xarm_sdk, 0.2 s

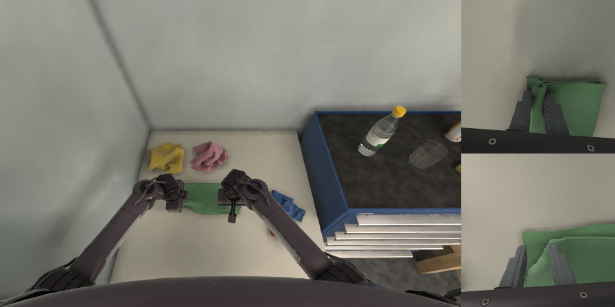R 437 -12 857, 4 0 -100, 1 100 0, 28. L 472 202 819, 17 0 -99, 99 0 17, 15. Base. Head 0 54. Camera 126 2 1643, 58 0 -81, 0 -100 0
right.set_servo_cartesian([436.9, -11.7, 857.4, 180.0, 2.2, 179.6])
right.set_gripper_position(215)
left.set_servo_cartesian([472.3, 202.0, 818.9, 170.3, 0.1, 89.7])
left.set_gripper_position(116)
base.move(0.0, 0.0, 0.0)
head.move(0.0, 54.4)

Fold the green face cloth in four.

right.set_servo_cartesian([438.2, -12.0, 856.9, 179.9, 2.2, 179.6])
left.set_servo_cartesian([473.4, 201.6, 817.9, 170.3, 0.1, 89.7])
left.set_gripper_position(162)
base.move(-0.1, 0.0, 0.0)
